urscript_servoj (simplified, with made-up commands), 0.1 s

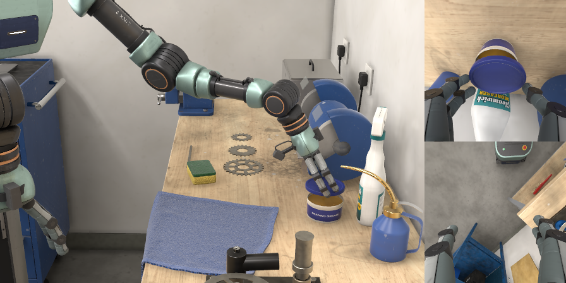R joints 54 0 57 0 -110 -90, 657 -237 243, 0 0 -100, 0 100 0, 126, tips 0 -75 146, 12 74 147, -12 74 147. L joints 28 30 57 15 -60 -59, 626 567 92, 41 30 -86, -67 74 -7, 85, tips 0 56 146, 12 -51 146, -12 -42 147. Torso joints 891. Camera 1372 -525 710, -67 64 -37, 69 72 0
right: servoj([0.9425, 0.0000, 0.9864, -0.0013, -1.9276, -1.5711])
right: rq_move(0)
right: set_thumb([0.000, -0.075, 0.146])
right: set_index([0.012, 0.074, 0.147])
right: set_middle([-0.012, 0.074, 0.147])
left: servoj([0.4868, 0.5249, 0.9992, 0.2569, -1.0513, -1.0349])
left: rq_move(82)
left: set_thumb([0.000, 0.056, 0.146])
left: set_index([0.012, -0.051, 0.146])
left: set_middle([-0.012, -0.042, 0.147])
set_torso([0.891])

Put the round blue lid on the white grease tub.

right: servoj([0.9419, -0.0001, 0.9872, -0.0012, -1.9278, -1.5711])
left: servoj([0.4445, 0.5060, 1.0223, 0.2070, -0.9871, -0.9942])
left: rq_move(112)
left: set_thumb([0.000, 0.050, 0.146])
left: set_index([0.012, -0.044, 0.147])
